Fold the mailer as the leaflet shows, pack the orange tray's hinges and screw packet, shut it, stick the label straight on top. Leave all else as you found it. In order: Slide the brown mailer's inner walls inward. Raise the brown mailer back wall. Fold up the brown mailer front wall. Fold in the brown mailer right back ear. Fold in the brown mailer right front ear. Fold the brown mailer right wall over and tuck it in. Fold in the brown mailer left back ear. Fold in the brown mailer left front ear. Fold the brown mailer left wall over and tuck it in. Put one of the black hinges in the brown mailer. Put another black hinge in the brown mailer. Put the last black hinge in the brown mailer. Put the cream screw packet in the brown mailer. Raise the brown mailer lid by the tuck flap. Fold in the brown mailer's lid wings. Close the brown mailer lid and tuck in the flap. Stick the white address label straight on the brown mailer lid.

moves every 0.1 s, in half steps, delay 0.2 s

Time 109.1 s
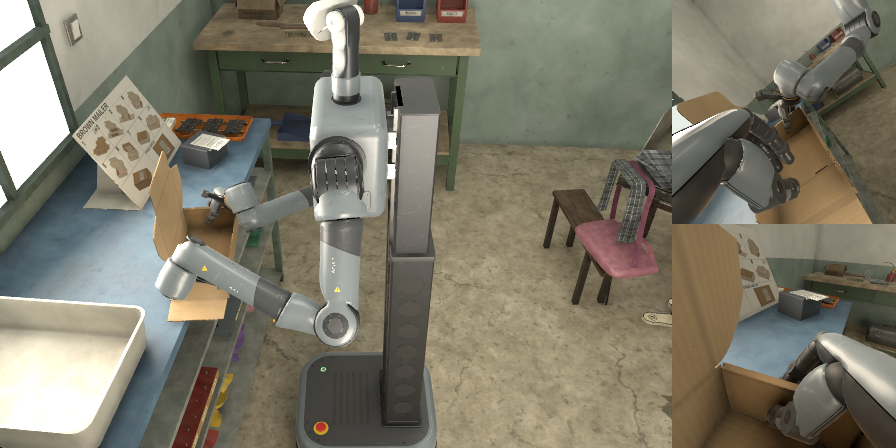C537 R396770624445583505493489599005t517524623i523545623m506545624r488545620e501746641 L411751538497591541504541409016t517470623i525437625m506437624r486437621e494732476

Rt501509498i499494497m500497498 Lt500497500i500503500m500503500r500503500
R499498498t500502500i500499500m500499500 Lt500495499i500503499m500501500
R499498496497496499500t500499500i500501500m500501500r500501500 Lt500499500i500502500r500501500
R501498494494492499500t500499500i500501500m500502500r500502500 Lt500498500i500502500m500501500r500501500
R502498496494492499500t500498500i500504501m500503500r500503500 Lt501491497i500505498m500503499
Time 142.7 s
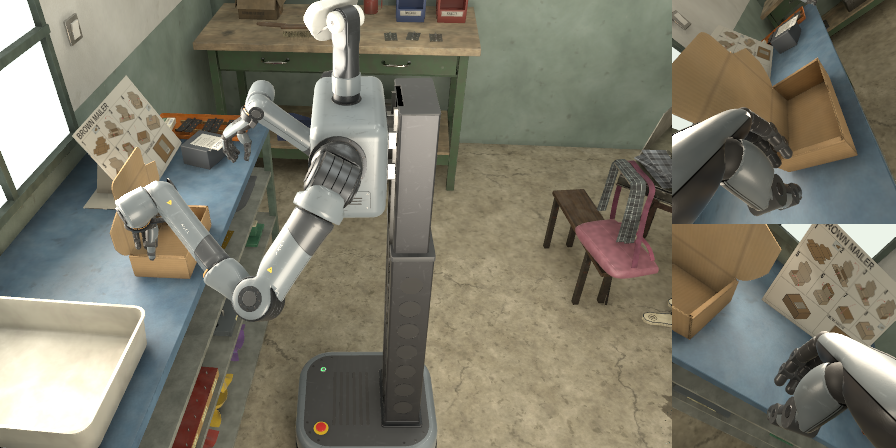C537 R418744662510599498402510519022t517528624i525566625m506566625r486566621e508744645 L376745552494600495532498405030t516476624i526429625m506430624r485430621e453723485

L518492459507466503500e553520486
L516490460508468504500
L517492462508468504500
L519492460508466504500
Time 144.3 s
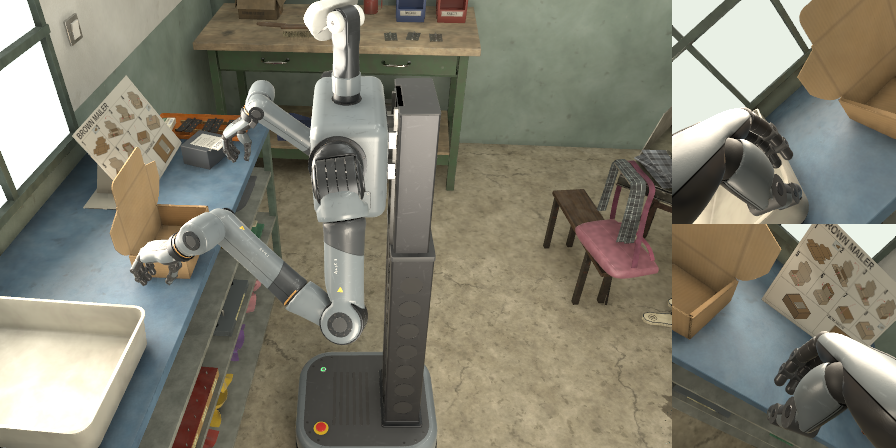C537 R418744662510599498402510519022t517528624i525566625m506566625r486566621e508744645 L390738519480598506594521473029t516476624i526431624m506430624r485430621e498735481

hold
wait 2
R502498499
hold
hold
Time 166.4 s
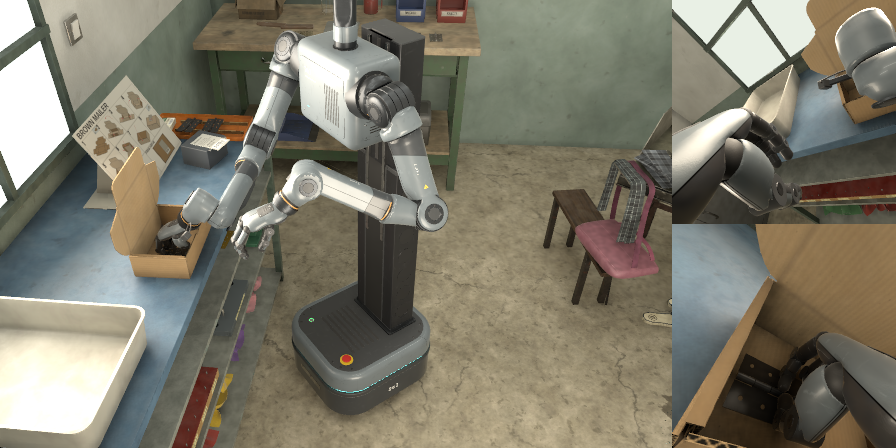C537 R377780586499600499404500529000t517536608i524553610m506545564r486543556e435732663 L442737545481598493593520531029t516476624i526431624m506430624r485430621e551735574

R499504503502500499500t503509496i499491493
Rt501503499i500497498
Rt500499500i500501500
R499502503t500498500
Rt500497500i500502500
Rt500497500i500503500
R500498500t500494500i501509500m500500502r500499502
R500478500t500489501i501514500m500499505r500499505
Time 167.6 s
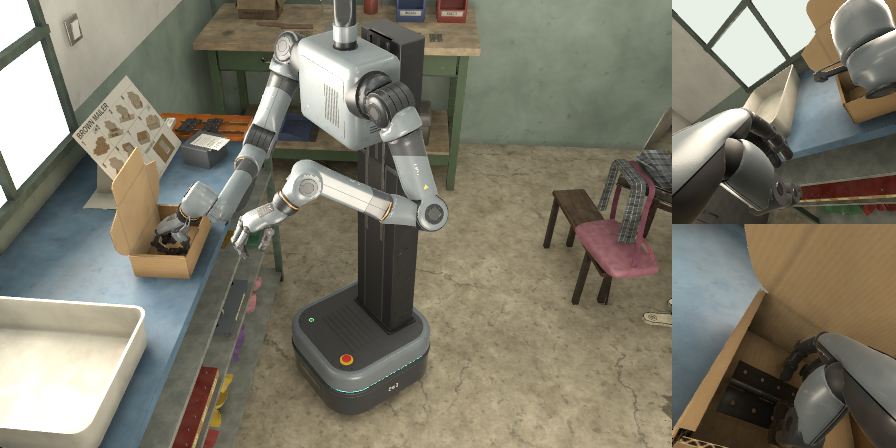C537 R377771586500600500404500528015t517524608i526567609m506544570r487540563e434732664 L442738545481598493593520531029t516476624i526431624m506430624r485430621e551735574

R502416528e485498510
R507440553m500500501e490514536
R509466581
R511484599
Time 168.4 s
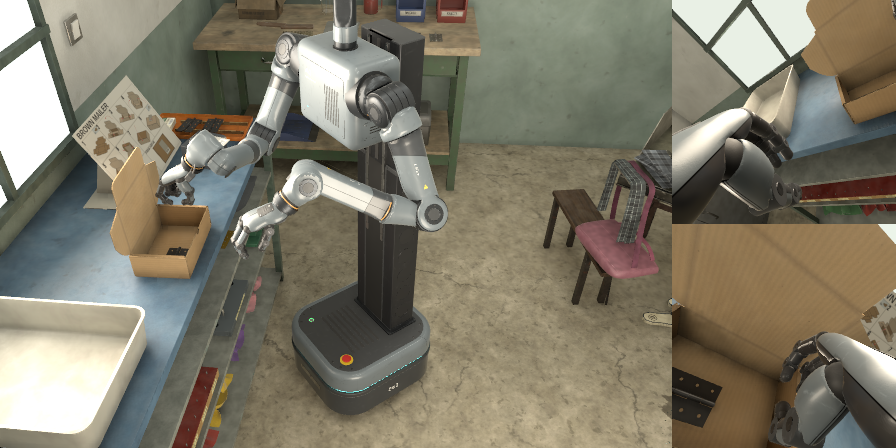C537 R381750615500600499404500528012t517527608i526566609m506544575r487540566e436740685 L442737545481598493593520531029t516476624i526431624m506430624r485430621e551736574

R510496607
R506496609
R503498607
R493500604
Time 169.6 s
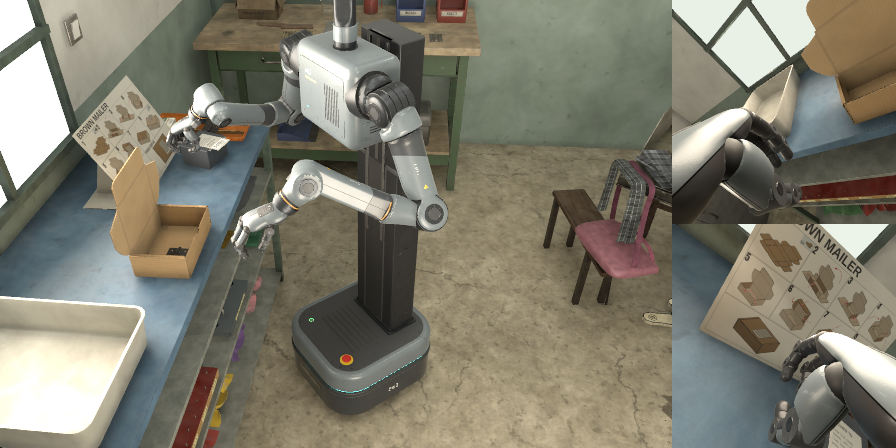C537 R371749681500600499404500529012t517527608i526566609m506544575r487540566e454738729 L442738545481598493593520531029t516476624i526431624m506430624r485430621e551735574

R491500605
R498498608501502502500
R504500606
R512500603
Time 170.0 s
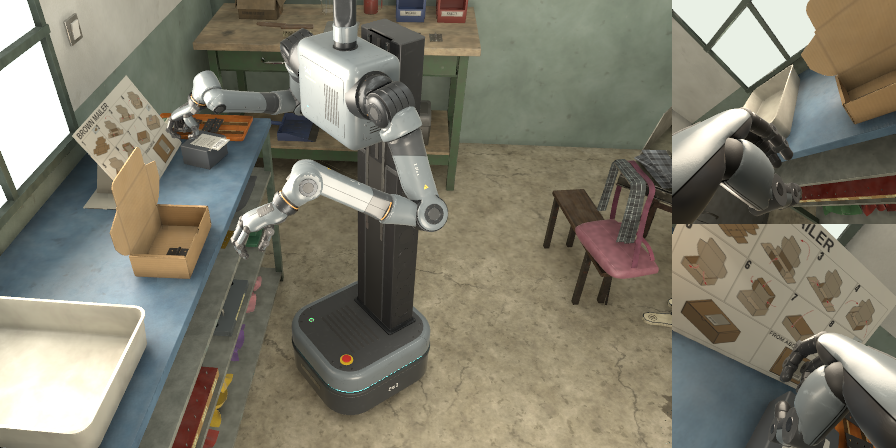C537 R367749707500600499405500530012t517527608i526566609m506544575r487540566e465732740 L442738545481598493593520531029t516476624i526431624m506430624r485430621e551735574

R519500603
R525500604
R526500603503502501500
R524500602e546472517
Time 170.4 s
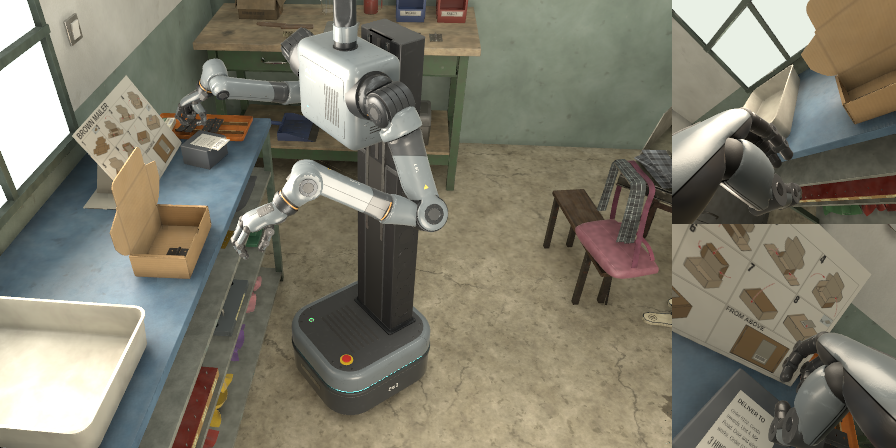C537 R370749727500600499405500530012t517527608i526566609m506544575r487540566e475729744 L442738545481598493593520531029t516476624i526431624m506430624r485430621e551735574

R516500602e534472518
R507500604500502500500e520476518
R501502605
R496508602
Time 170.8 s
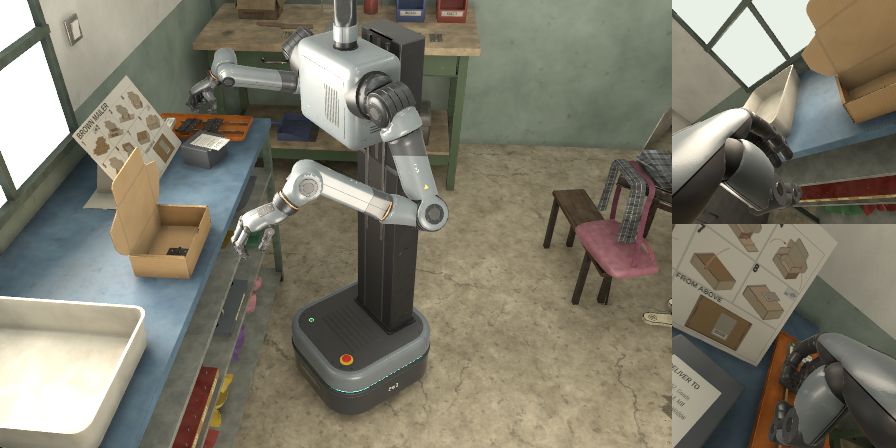C537 R374749753500600500405500531012t517527608i526566609m506544575r487540566e486722749 L442738545481598493593520531029t516476624i526431624m506430624r485430621e551735574

R495518593
R497548570
R500570546
R501552523
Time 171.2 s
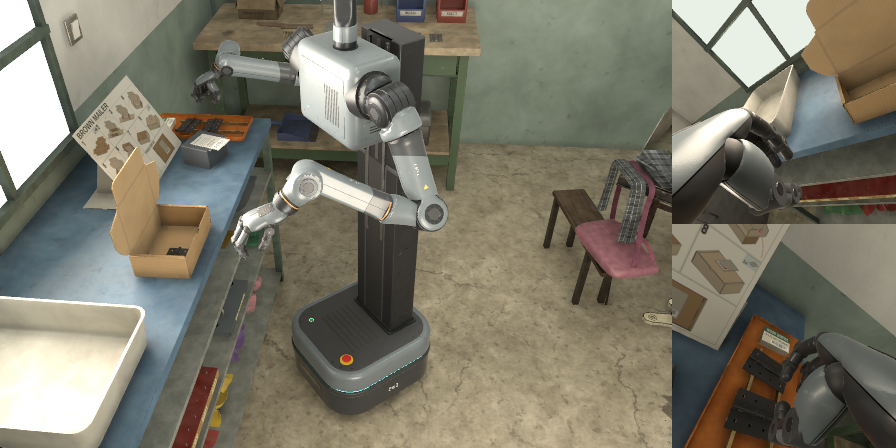C537 R374752771500600500405500531012t517527608i526566609m506544575r487540566e485719751 L442737545481598493593520531029t516476624i526431624m506430624r485430621e551735574

hold
R501502497
R501500497
R499506498
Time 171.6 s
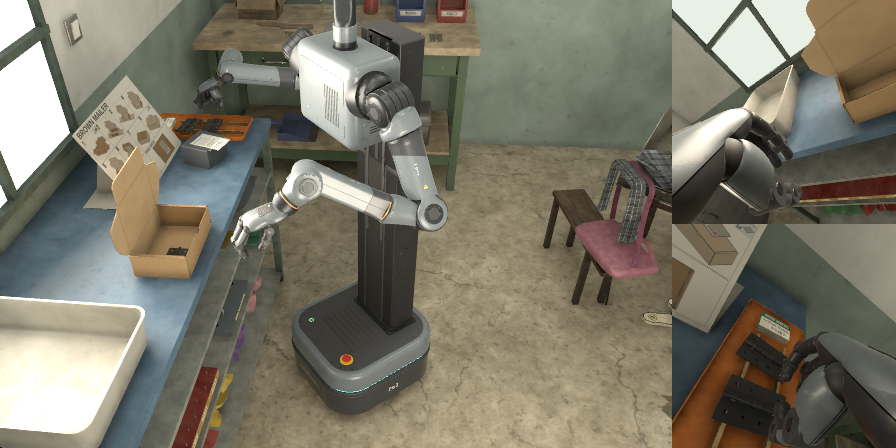C537 R374761776500600500405500531012t517527608i526566609m506544575r487540566e485721750 L442738545481598493593520531029t516476624i526431624m506430624r485430621e551735574

R497534499
R497562499
R499564498
R499548498500502500500
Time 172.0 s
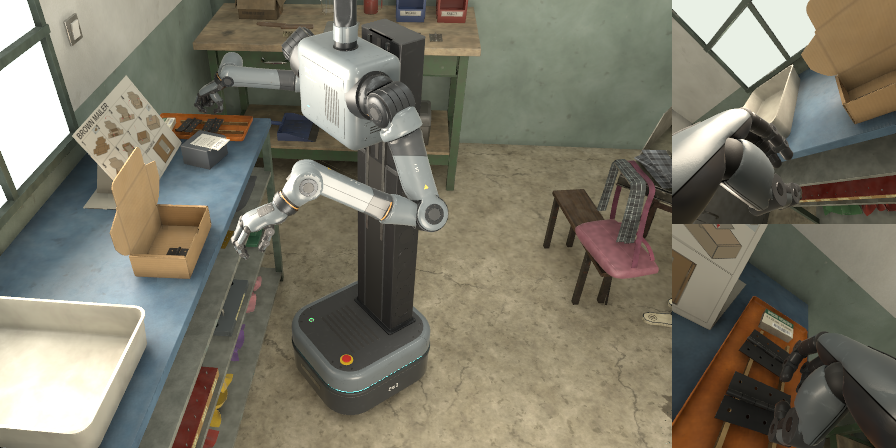C537 R374766776500600500405500531012t517527608i526566609m506544575r487540566e484722749 L442738545481598493593520531029t516476624i526431624m506430624r485430621e551735574

R500536500
R500528500
R500514500
hold
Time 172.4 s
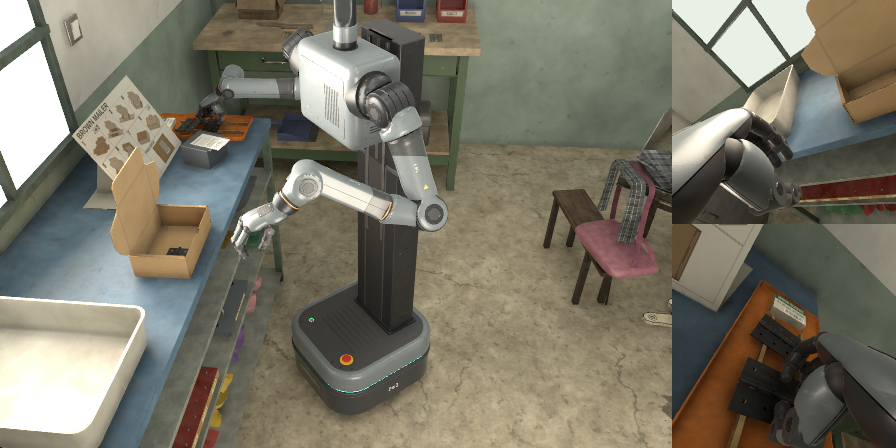C537 R373776775500600500405500532012t517527608i526566609m506544575r487540566e483725746 L442738545481598493593520531029t516476624i526431624m506430624r485430621e551735574

Rt501500500
hold
Rt501502500i500497500
Rt500505500i500495500
R503504501
Ri500496500
Ri500496501
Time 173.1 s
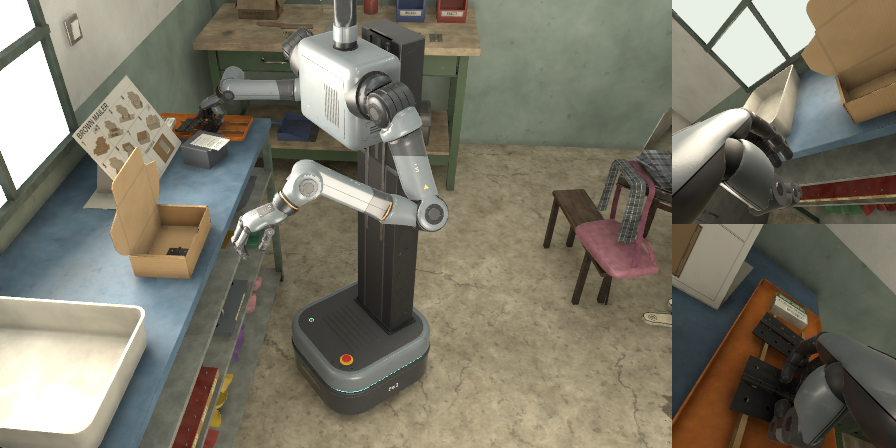C537 R373777775500600500405500532008t518529607i525563608m506544575r487540566e483726746 L442738545481598493593520531029t516476624i526431624m506430624r485430621e551735574

R500502500i500496501
Rt500501501i500496501
Rt500503500i500495500
Rt500504500i500495500
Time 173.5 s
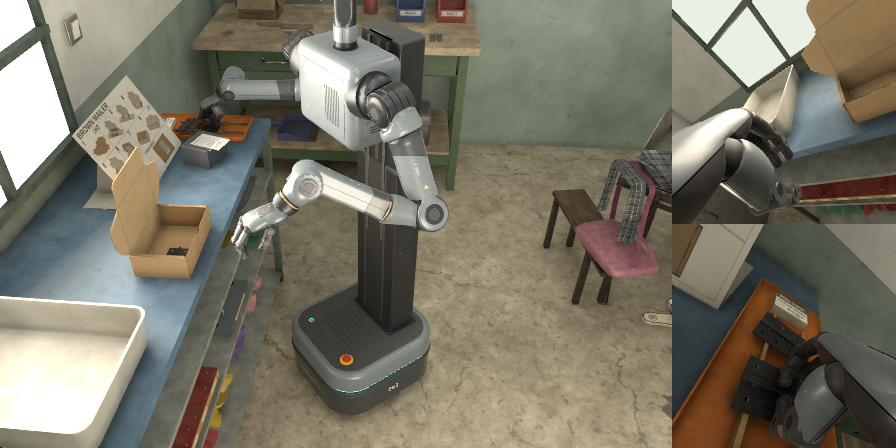C537 R373777775499600500405500532002t517532607i525558609m506544575r487540566e483726746 L442738545481598493593520531029t516476624i526431624m506430624r485430621e551735574

Rt500504500i500495500
R501502502t500504500i500501500
Rt501503499i500497498m500500499
Rt501507496i499493495m500500497r500500497
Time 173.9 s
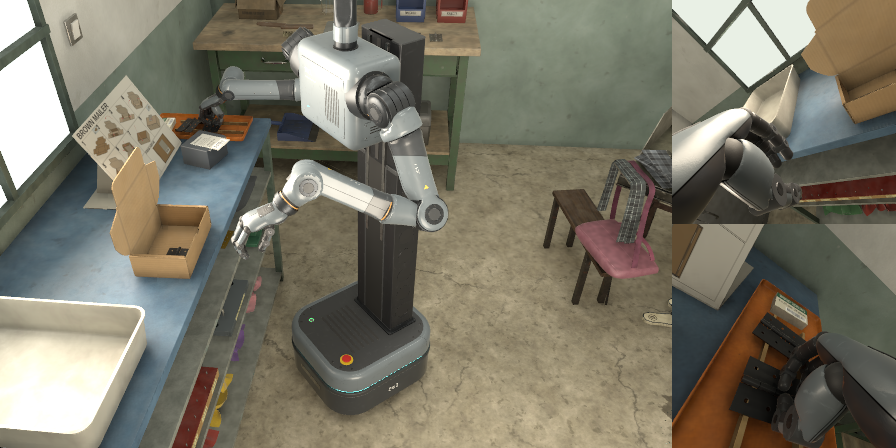C537 R373777775500600500405500532000t517536608i525554609m506544575r487540566e483726746 L442738545481598493593520531029t516476624i526431624m506430624r485430621e551735574

Rt501509495i499489493
Rm500500497r500500497
Rt502511495i499488493m500500497r500500497
Rm500500497r500500497
R501500502m500500497r500500497
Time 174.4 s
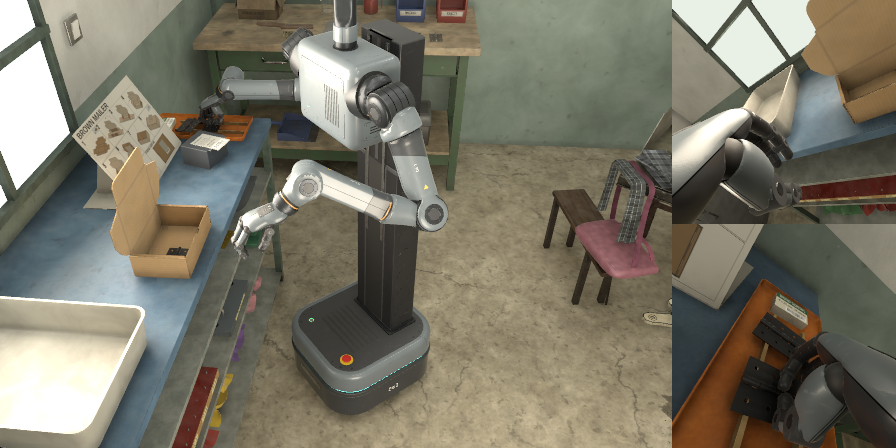C537 R373777775500600500405500532000t517536607i525553609m506544572r487540563e483726746 L442738545481598493593520531029t516476624i526431624m506430624r485430621e551735574

R501494502
R501484502m500500497r500501497
R500458500
R499440498
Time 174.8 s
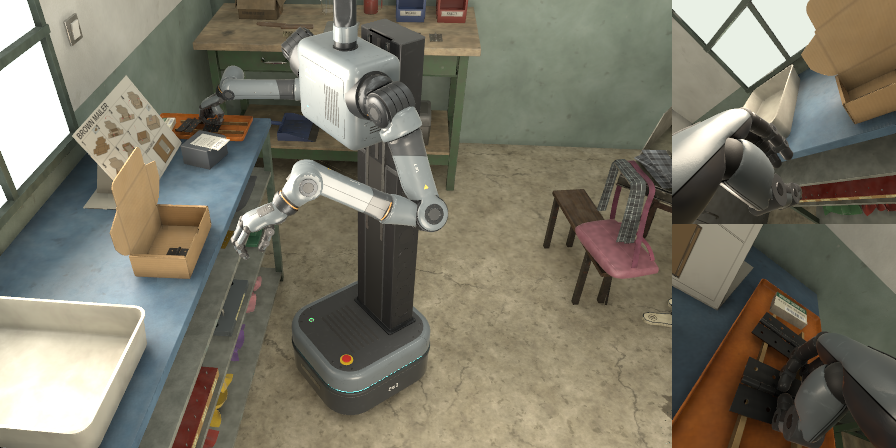C537 R373776776500600500405500532000t517535608i524553609m506544568r487541560e483726746 L442738545481598493593520531029t516476624i526431624m506430624r485430621e551736574

R501456497m500500497r500501498
hold
R500498500
hold
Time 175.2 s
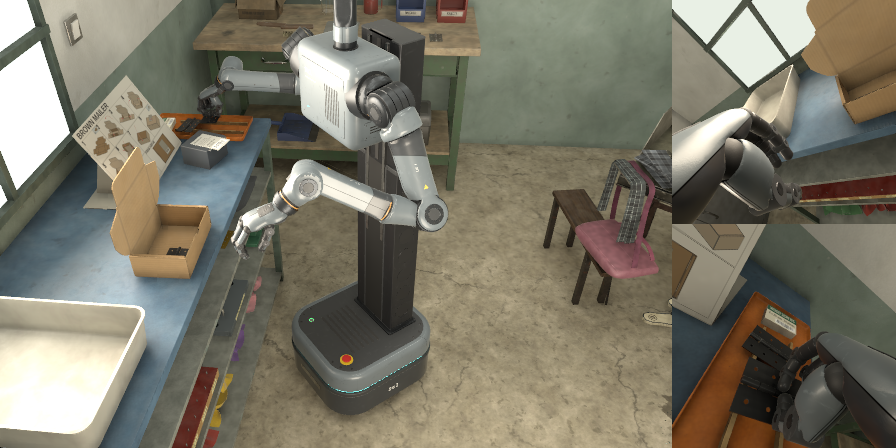C537 R374767775500600500405500532000t517535608i524553609m506544565r487542557e484723748 L442738545481598493593520531029t516476624i526431624m506430624r485430621e551735574

R500492500
R498454494
R499416484
R501414466
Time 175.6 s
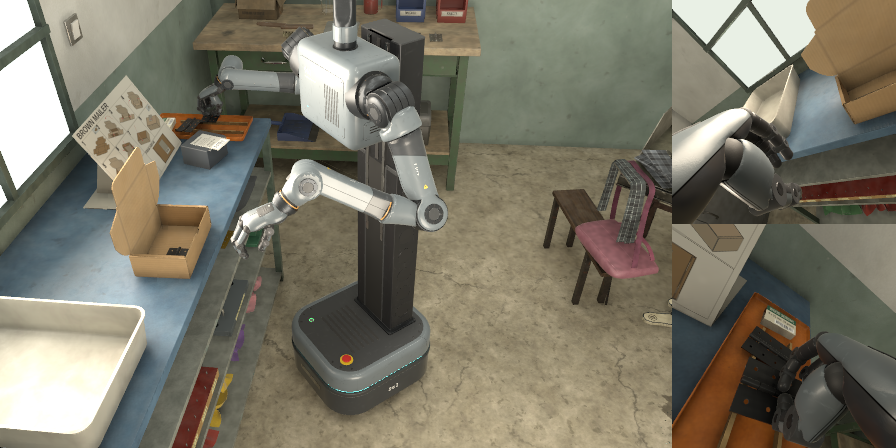C537 R373766775500600500405500532000t517535608i524553609m506544564r486542556e484723748 L442738545481598493593520531029t516476624i526431624m506430624r485430621e551735574

R503434445
R504464420
R505488405499498498500
R503498397
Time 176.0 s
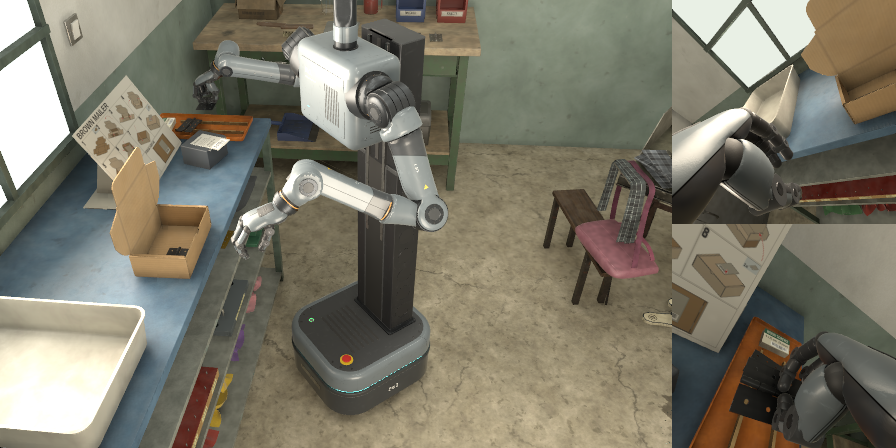C537 R374749766499600500405499532000t517535608i524553609m506544564r486542556e485720751 L442737545481598493593520531029t516476624i526431624m506430624r485430621e551735574

R497500396500498500500
R488500397
R482500399
R476500398e451518492
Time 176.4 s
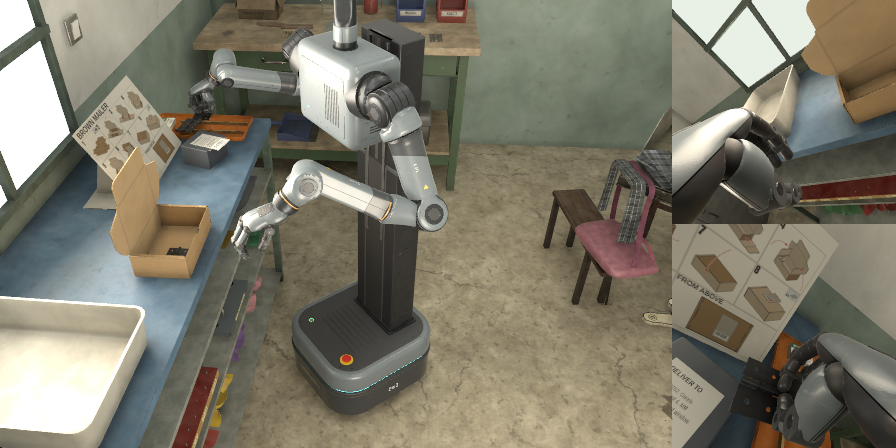C537 R373749740500600500405500531000t517535608i524553609m506544564r486542556e482726746 L442737545481598493593520531029t516476624i526431624m506430624r485430621e551735574

R475498399499498498500
R478498399
R484500398
R493500396498498501500
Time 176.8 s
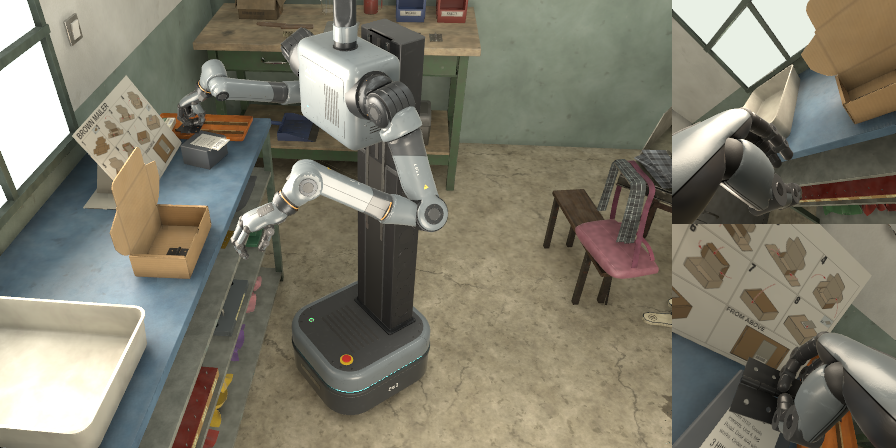C537 R368749721500600500405500531000t517535608i524553609m506544564r486542556e474729744 L442737545481598493593520531029t516476624i526431624m506430624r485430621e551735574

R500498396
R507498396
R513500397499498498500
R522500401e462514465
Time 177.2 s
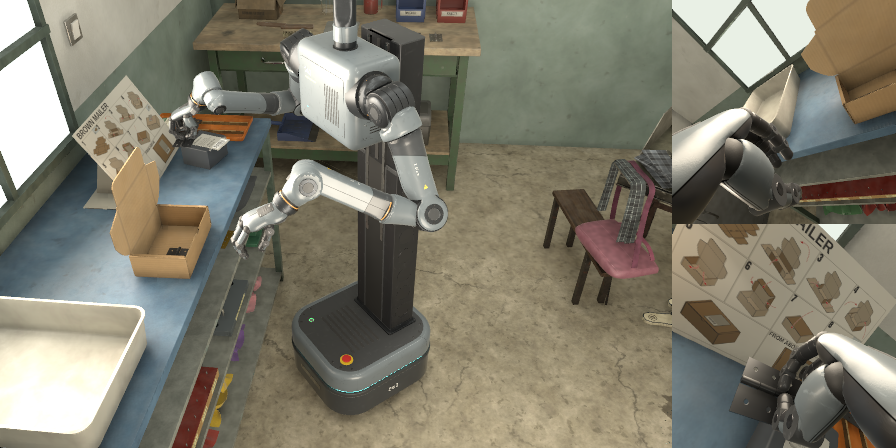C537 R367749697500600500405500530000t517535608i524553609m506544564r486542556e462734738 L442738545481598493593520531029t516476624i526431624m506430624r485430621e551735574

R531500404
R543498406500498500500
R548498407
R544498405
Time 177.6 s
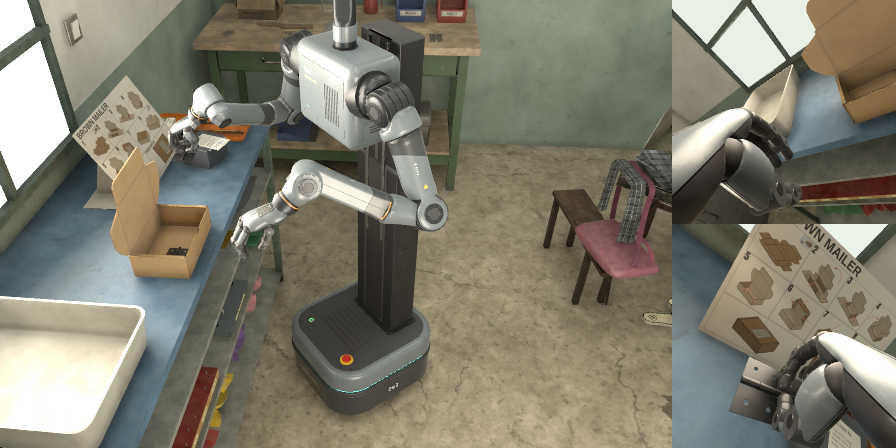C537 R373749676500600500404500529000t517535608i524553609m506544564r486542556e454737730 L442738545481598493593520531029t516476624i526431624m506430624r485430621e551735574

R536500403499498498500
R525502401e465512434
R515500398e459508426
R503500397e459504419
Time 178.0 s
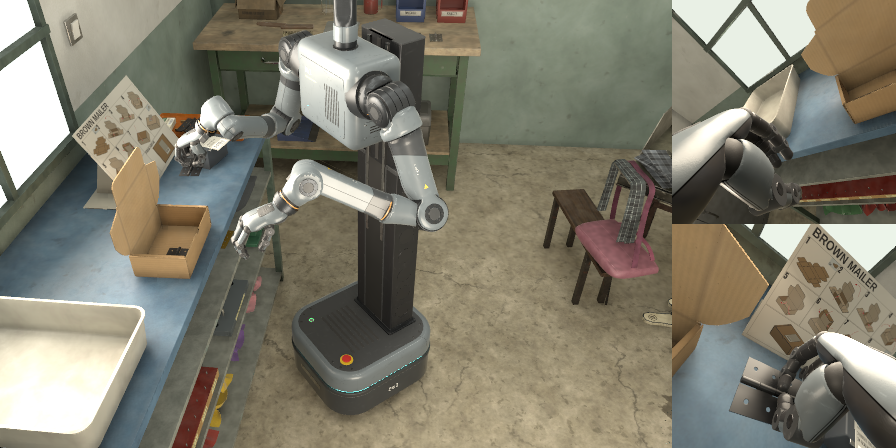C537 R382749654500600500404500528000t517535608i524553609m506544564r486542556e449741718 L442738545481598493593520531029t516476624i526431624m506430624r485430621e551735574

R493504396
R485504396
R479504398
R478506399
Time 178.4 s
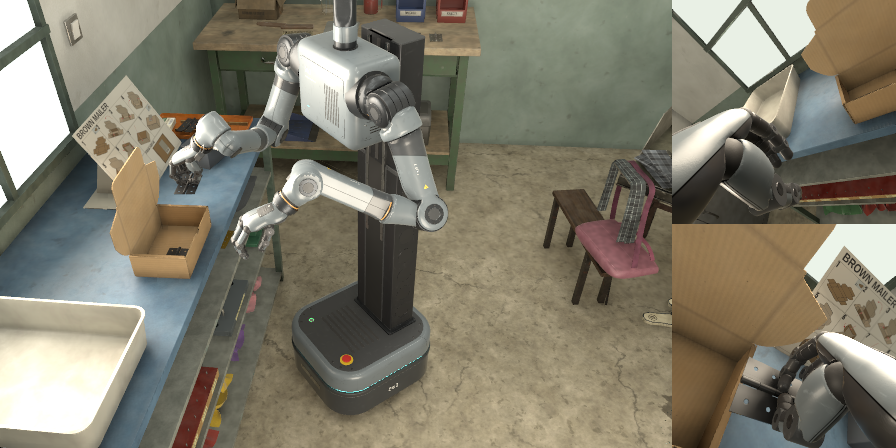C537 R381750628500600501404500528000t517535608i524553610m506544564r486542556e438741695 L442738545481598493593520531029t516476624i526431624m506430624r485430621e551735574

R478506399
R476504398
R478506399e474464423
R480514407e478464432
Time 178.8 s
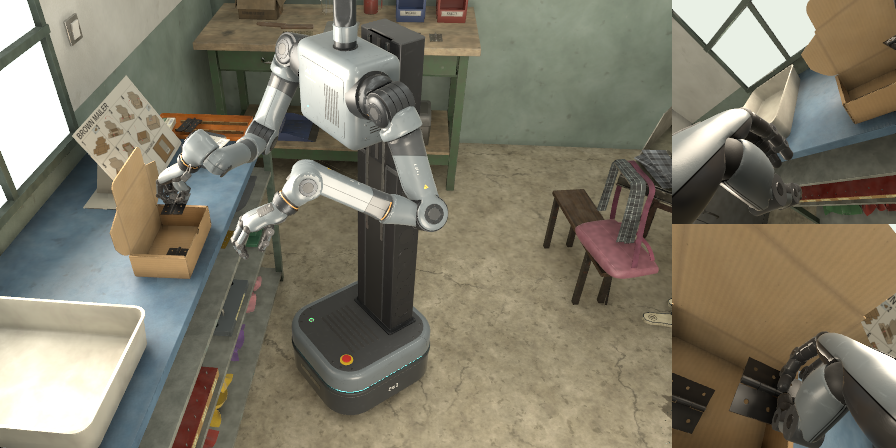C537 R377751609501600501404500528000t517535608i524553610m506544564r486542556e433738681 L442738545481598493593520531029t516476624i526431624m506430624r485430621e551735574

R481526419
R486550444
R493574468
R497590488
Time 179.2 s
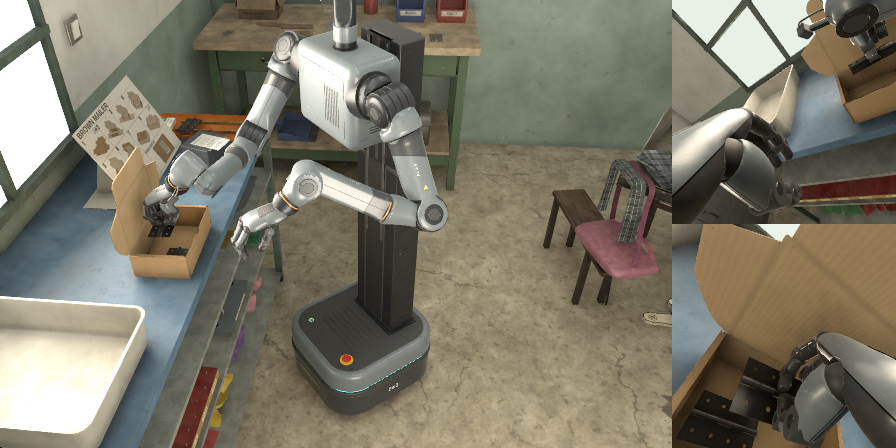C537 R372755589501600501404500528000t517535608i524553610m506544564r486542556e429729665 L442738545481598493593520531029t516476624i526431624m506430624r485430621e551736574

R497592499
R501578504
R502556503
R501528502
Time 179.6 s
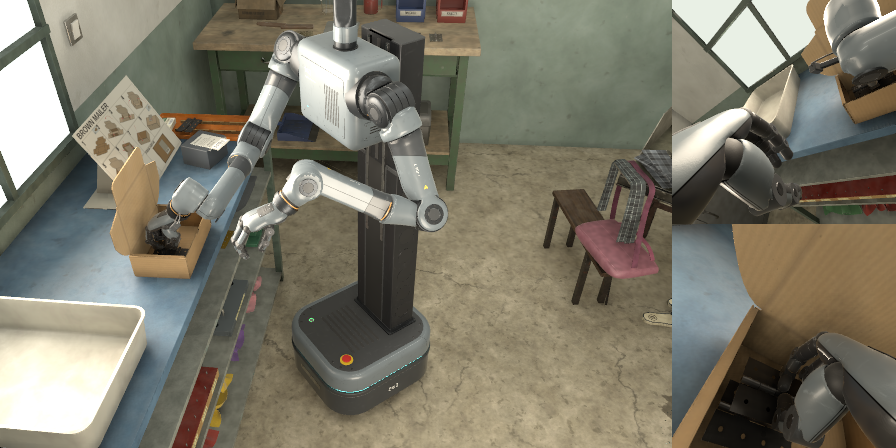C537 R372776586500600501404500528000t517535608i524553610m506544564r486542556e432730662 L442738545481598493593520531029t516476624i526431624m506430624r485430621e551736574

hold
R499506503
hold
Rt502508497i499491494
Rt501503499i500497498
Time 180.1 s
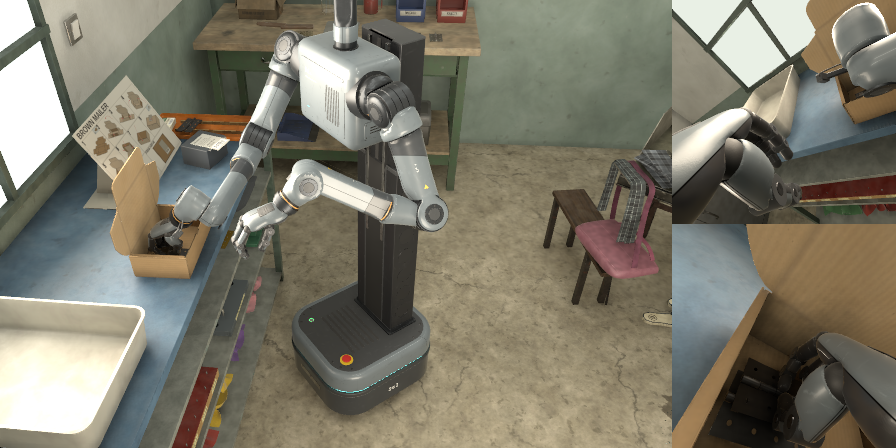C537 R372779586500600500404500528000t517536607i524553610m506544564r486542556e432730662 L442737545481598493593520531029t516476624i526431624m506430624r485430621e551736574

R499504503t500499500i500501500
Rt500498500i500502500
Rt500497500i500502500
Rt500497500i500503500
R499498503t500493501i501507500m500500502r500499502
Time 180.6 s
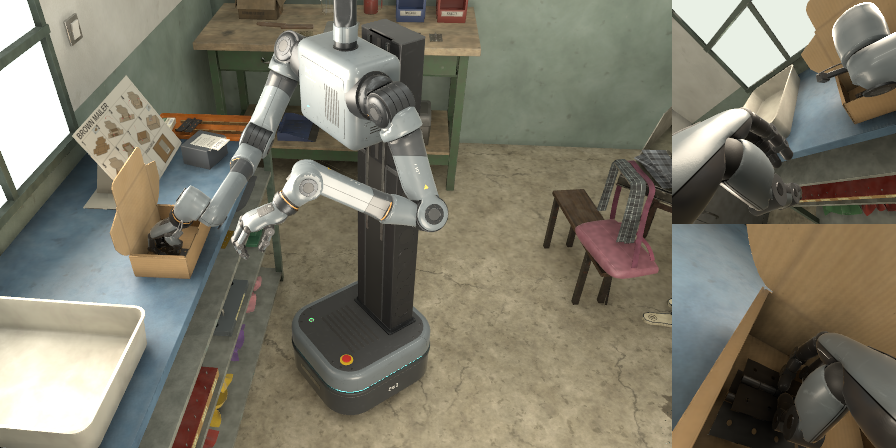C537 R372779586501600500404500528000t517535607i525554610m506544564r486542556e432730663 L442738545481598493593520531029t516476624i526431624m506430624r485430621e551736574

R501478502t500489501i501510499m500500506r500499505
R500454500t500489501r500498506
R499426503t500496500m500500506r500499506e485492503
R500408507t500502500m500500505r500499505
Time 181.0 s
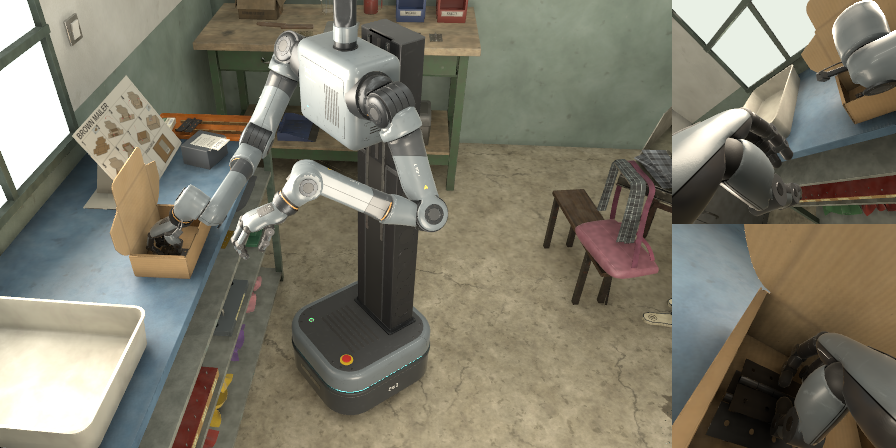C537 R372777587501600500404501528007t517529607i525561609m506544566r487541558e432730663 L442738545481598493593520531029t516476624i526431624m506430624r485430621e551736574

R503408519m500500504r500500504
R506422534m500500503
R513448561
R520472586
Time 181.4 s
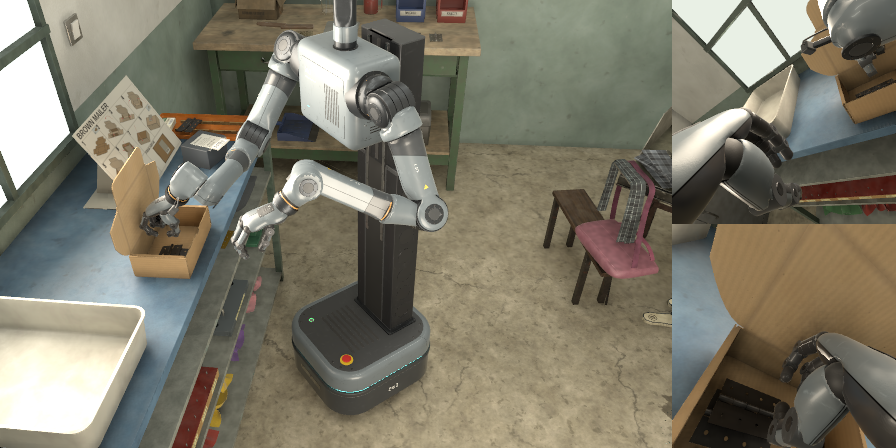C537 R372759589500600500404500528012t517526608i526565609m506544573r487540565e429729664 L442738545481598493593520531029t516476624i526431624m506430624r485430621e551735574

R522488601
R521494606e518534584
R521494606e521528587
R523494605e527522586
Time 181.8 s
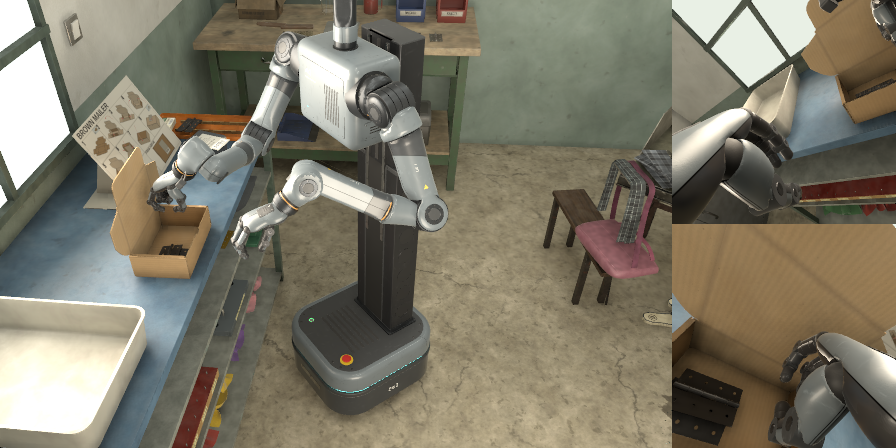C537 R376751605500600499404500528011t517527607i526565609m506544575r487540566e432736677 L442738545481598494593520531029t516476624i526431624m506430624r485430621e551735574

R524496607e532518587
R521496606e535514587
R514496606e537506586
R505498608e538500585
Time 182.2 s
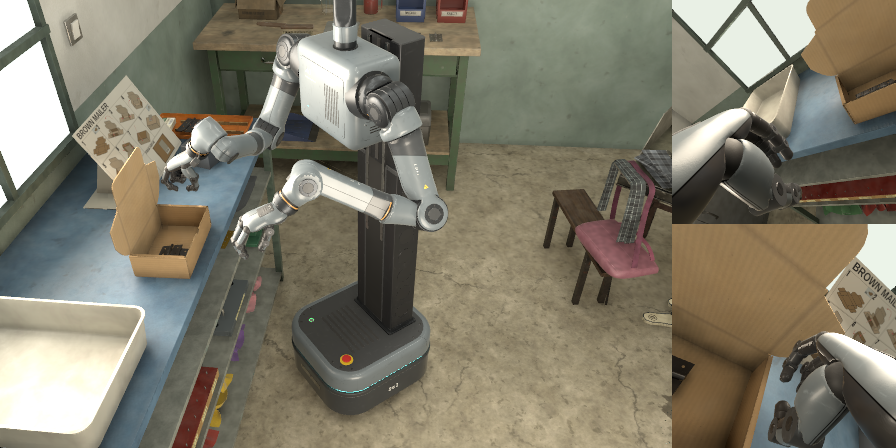C537 R382749632500600499404500528011t517527607i526565609m506544575r487540566e440742701 L442738545481598494593520531029t516476624i526431624m506430624r485430621e551735574

R493500607e537494583
R481502604e536488577
R469500601500504500500e532484568
R460500597501506502500
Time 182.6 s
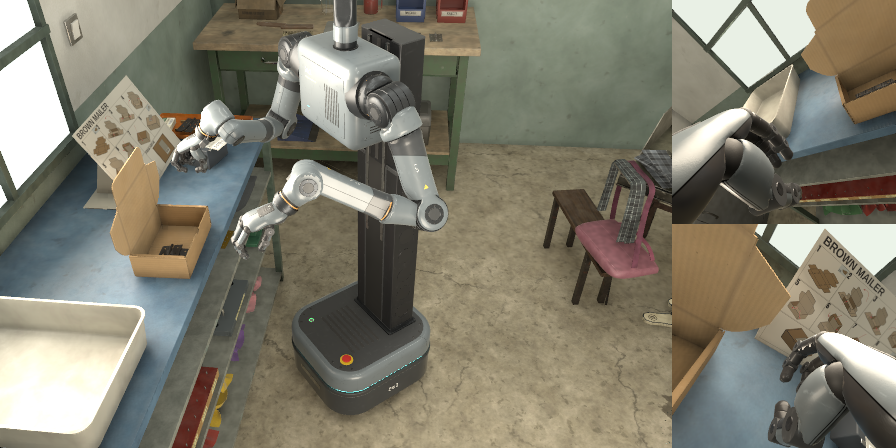C537 R382749652500600500404500528011t517527607i526565609m506544575r487540566e446742715 L442738545481598493593520531029t516476624i526431624m506430624r485430621e551735574

R456500595
R457500597502504499500
R464500600500506500500
R472500601501506502500e531482542
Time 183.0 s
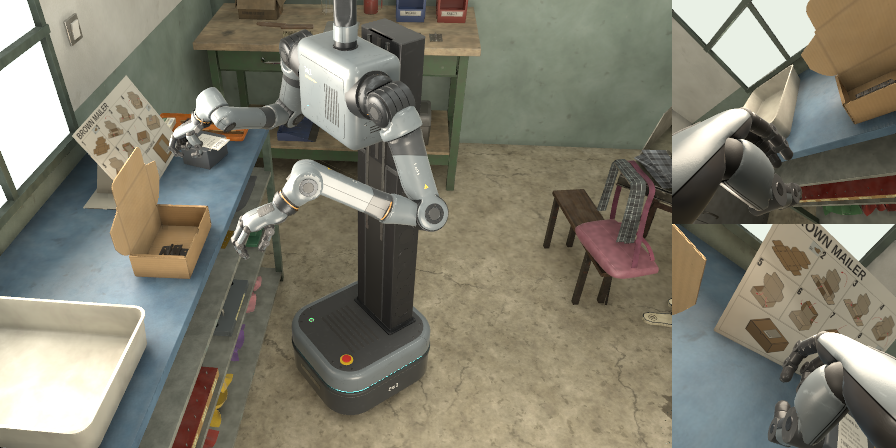C537 R374749674500600500405500530011t517527607i526565609m506544575r487540566e453738728 L442738545481598493593520531029t516476624i526431624m506430624r485430621e551735574

R483500603501504502500e536480543
R490500606501504502500e542480537
R494498605501506502500e543482531
R497500606e542480527
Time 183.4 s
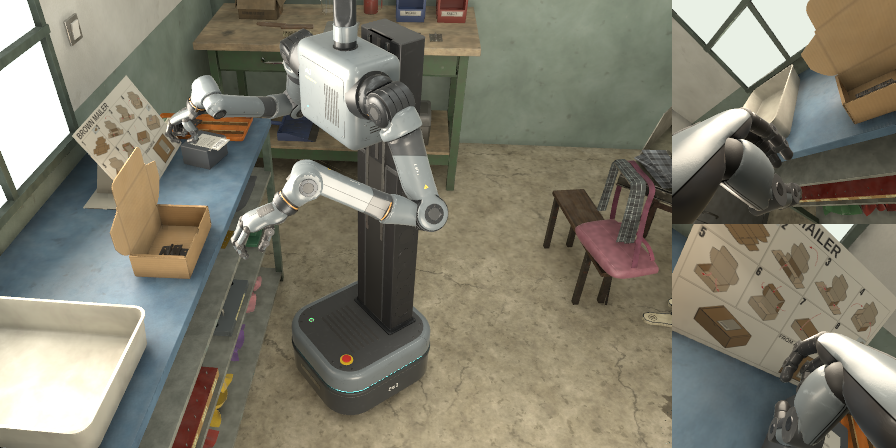C537 R367749697501600500406501533011t517527607i526565609m506544575r487540566e460734737 L442738545481598493593520531029t516476624i526431624m506430624r485430621e551735574

R495500607500504500500e537482523
R494500608500506500500e531482520
R493500607503506501500
R491500605503506501500
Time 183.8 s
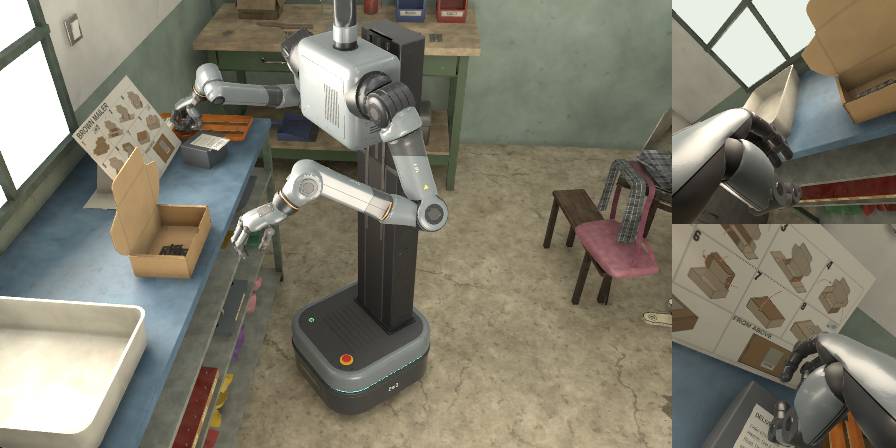C537 R366749720500600499407501536011t517527607i526565609m506544575r487540566e469730743 L442737545481598493593520531029t516476624i526431624m506430624r485430621e551735574

R490500606501506502500
R485500607500506500500
R483500606
R480502603501504502500e487480521
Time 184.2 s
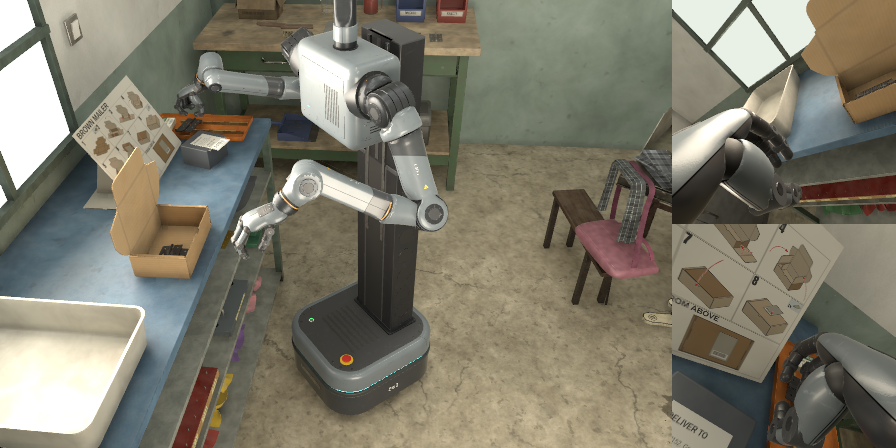C537 R364749747500600500409500541011t517527607i526565609m506544575r487540566e472726748 L442738545481598493593520531029t516476624i526431624m506430624r485430621e551735574

R475510595501506502500
R470526583
R458550562
R452566540
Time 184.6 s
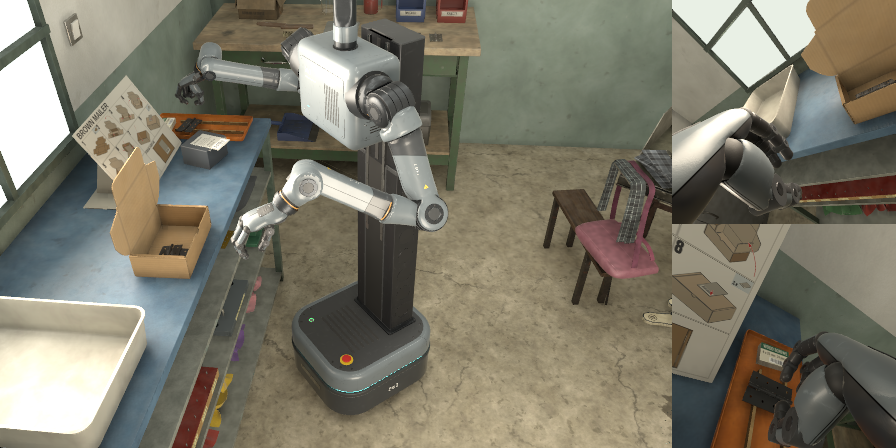C537 R360750767501600499410501544011t517527607i526565609m506544575r487540566e469723751 L442737545481598493593520531029t516476624i526431624m506430624r485430621e551735574

R468546517503502501500
R488516503
hold
hold
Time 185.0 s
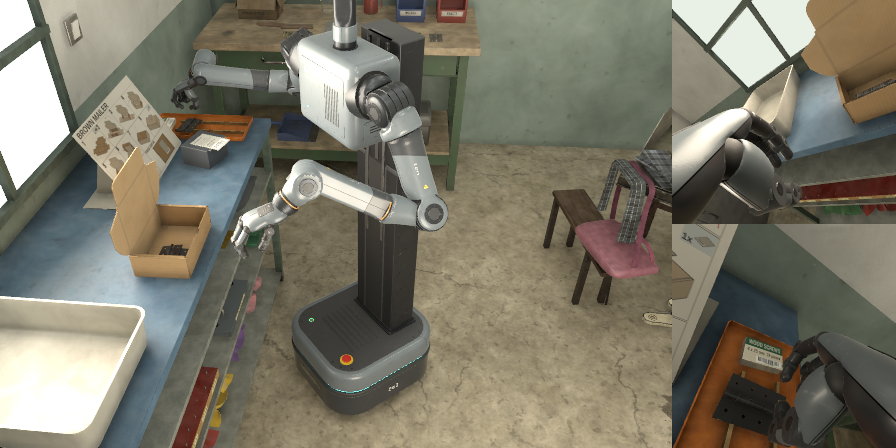C537 R351761777501600500410501545011t517527607i526565609m506544575r487540566e461723750 L441738545481598493593520531029t516476624i526431624m506430624r485430621e551735574

hold
hold
hold
R499500498
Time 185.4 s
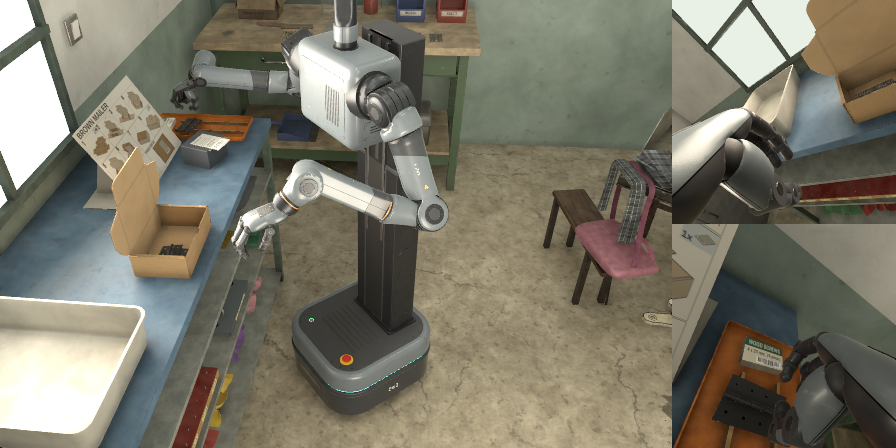C537 R351761777500600500411500545011t517527607i526565609m506544575r487540566e461723750 L442737545481598493593521531029t516476624i526431624m506430624r485430621e551735574

R499500498
hold
hold
R500534500
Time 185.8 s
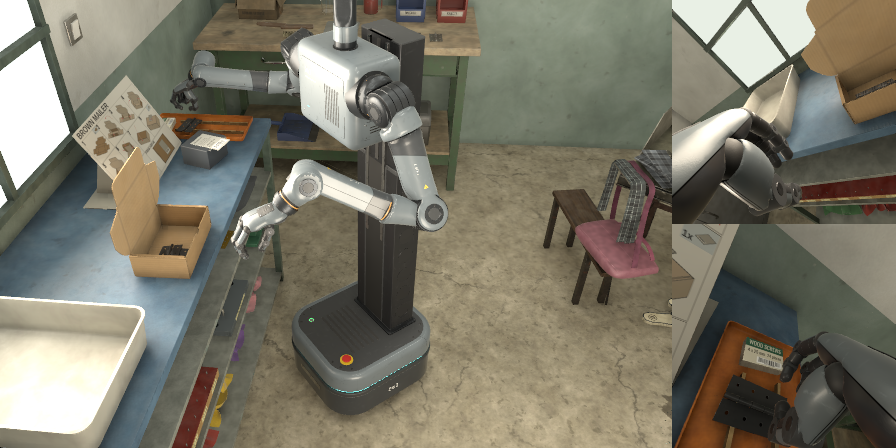C537 R351761777500600500411500545011t517527607i526565609m506544575r487540566e461723750 L442738545481598493593520531029t516476624i526431624m506430624r485430621e551735574

R498566501
R500566500
R500548500
R500536500
